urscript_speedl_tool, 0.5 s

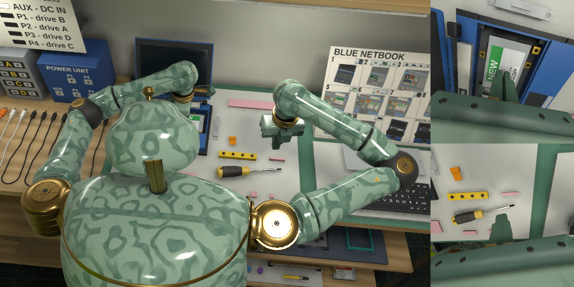R 202 870 649, -1 100 6, 100 1 9, 0. L -72 961 814, 0 100 6, -8 6 -99, 3. Base. Camera 1842, 3 80 60, 100 -3 0

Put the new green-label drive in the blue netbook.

speedl(in_tool([0.000, 0.000, 0.000, 0.00, 0.00, 0.00]), a=5) # right
rq_move(255) # right
speedl(in_tool([0.001, -0.004, 0.003, -0.08, 0.00, 0.00]), a=5) # left
rq_move(255) # left
set_base([0.000, 0.000, 0.000])
